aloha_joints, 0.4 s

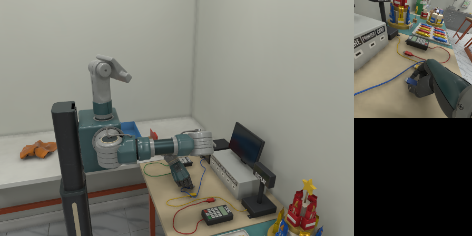R joints 92 8 -120 113 -110 105 26, 437 -28 16, 43 0 -91, 0 -100 0, 6, tips 12 33 124, 16 63 126, 7 45 66, -10 42 58, -22 41 53. Torso joints 638. Base. Camera 14 -1052 825, 30 88 -38, 95 -31 2
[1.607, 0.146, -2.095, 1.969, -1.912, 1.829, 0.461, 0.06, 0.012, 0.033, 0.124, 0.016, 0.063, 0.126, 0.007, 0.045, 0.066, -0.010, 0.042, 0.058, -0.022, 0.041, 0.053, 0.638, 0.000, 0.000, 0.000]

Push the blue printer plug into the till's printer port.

[1.607, 0.145, -2.095, 1.967, -1.912, 1.828, 0.461, 0.11, 0.012, 0.029, 0.124, 0.016, 0.067, 0.126, 0.007, 0.045, 0.066, -0.010, 0.042, 0.058, -0.021, 0.041, 0.053, 0.638, 0.000, 0.000, 0.000]
